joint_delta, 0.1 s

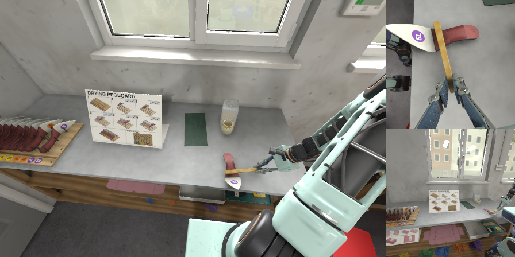R joints 41 47 3 116 39 34 4, 392 -145 43, 11 41 -91, 97 17 19, 13. Torso joints 408. Base. Head 6 49. Camera -3 143 761, 66 7 -75, 10 -99 0

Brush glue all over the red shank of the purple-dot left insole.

R500501506510507489496496 B500500500 E499500
